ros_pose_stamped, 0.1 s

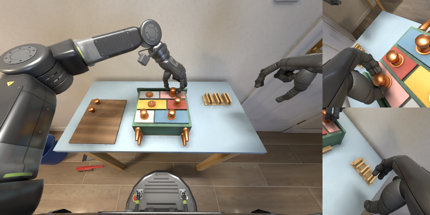R 381 -344 230, 0 0 -100, 94 33 0, 55, tips 15 12 125, 24 81 125, 6 82 125, -10 40 66, -22 39 59. L 487 -54 136, 0 1 -100, 27 96 1, 30, tips 15 -24 125, 24 -69 126, 7 -69 125, -10 -43 58, -22 -42 52. Base. Head 0 46. Camera 134 -1 469, 60 0 -80, 0 -100 0
right_pose: {position: {x: 0.3809, y: -0.3441, z: 0.2297}, orientation: {x: -0.578, y: -0.816, z: 0.002, w: 0.001}}
right_gripper: {position: 0.0545}
right_thumb: {thumb_x: 0.0147, thumb_y: 0.0117, thumb_z: 0.1245}
right_index: {index_x: 0.0238, index_y: 0.0810, index_z: 0.1253}
right_middle: {middle_x: 0.0061, middle_y: 0.0815, middle_z: 0.1254}
right_ring: {ring_x: -0.0100, ring_y: 0.0399, ring_z: 0.0661}
right_little: {little_x: -0.0216, little_y: 0.0387, little_z: 0.0594}
left_pose: {position: {x: 0.4873, y: -0.0537, z: 0.1358}, orientation: {x: 0.137, y: 0.991, z: 0.005, w: 0.001}}
left_gripper: {position: 0.0298}
left_thumb: {thumb_x: 0.0152, thumb_y: -0.0240, thumb_z: 0.1248}
left_index: {index_x: 0.0240, index_y: -0.0691, index_z: 0.1255}
left_middle: {middle_x: 0.0065, middle_y: -0.0686, middle_z: 0.1254}
left_ring: {ring_x: -0.0100, ring_y: -0.0429, ring_z: 0.0577}
left_little: {little_x: -0.0221, little_y: -0.0418, little_z: 0.0522}
base: {forward: 0.0000, left: 0.0000, turn_left: 0.000}
head: {pan: 0.001, tilt: 0.800}

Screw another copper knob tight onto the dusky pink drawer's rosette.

right_pose: {position: {x: 0.3808, y: -0.3447, z: 0.2295}, orientation: {x: -0.578, y: -0.816, z: 0.002, w: 0.001}}
right_gripper: {position: 0.0547}
right_thumb: {thumb_x: 0.0148, thumb_y: 0.0110, thumb_z: 0.1245}
right_index: {index_x: 0.0238, index_y: 0.0808, index_z: 0.1253}
right_middle: {middle_x: 0.0061, middle_y: 0.0816, middle_z: 0.1254}
right_ring: {ring_x: -0.0100, ring_y: 0.0398, ring_z: 0.0661}
right_little: {little_x: -0.0212, little_y: 0.0392, little_z: 0.0591}
left_pose: {position: {x: 0.4866, y: -0.0546, z: 0.1365}, orientation: {x: -0.082, y: 0.997, z: -0.002, w: 0.001}}
left_gripper: {position: 0.0306}
left_thumb: {thumb_x: 0.0153, thumb_y: -0.0237, thumb_z: 0.1248}
left_index: {index_x: 0.0240, index_y: -0.0684, index_z: 0.1255}
left_middle: {middle_x: 0.0065, middle_y: -0.0690, middle_z: 0.1254}
left_ring: {ring_x: -0.0100, ring_y: -0.0413, ring_z: 0.0624}
left_little: {little_x: -0.0211, little_y: -0.0395, little_z: 0.0562}
base: {forward: 0.0000, left: 0.0001, turn_left: 0.000}
